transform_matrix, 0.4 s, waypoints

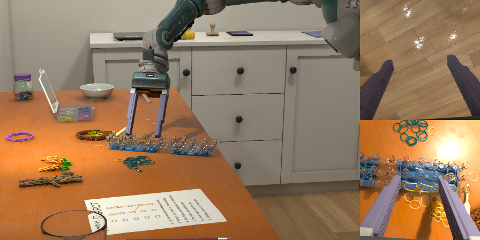R 464 -361 35, 53 23 -82, 40 -92 0, 56. L 392 299 40, 4 -4 -100, -92 -38 -3, 80. Camera 1454 477 396, -78 -58 -25, -60 80 0
right matrix: 0.747 0.400 0.530 0.464 0.326 -0.917 0.232 -0.361 0.579 -0.001 -0.815 0.035; gripper: 0.056
left matrix: 0.379 -0.925 0.042 0.392 -0.924 -0.380 -0.036 0.299 0.050 -0.025 -0.998 0.040; gripper: 0.080

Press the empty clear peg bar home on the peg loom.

right matrix: 0.750 0.400 0.527 0.462 0.328 -0.917 0.228 -0.359 0.574 0.002 -0.819 0.025; gripper: 0.046
left matrix: 0.379 -0.925 0.042 0.392 -0.924 -0.380 -0.036 0.300 0.049 -0.025 -0.998 0.040
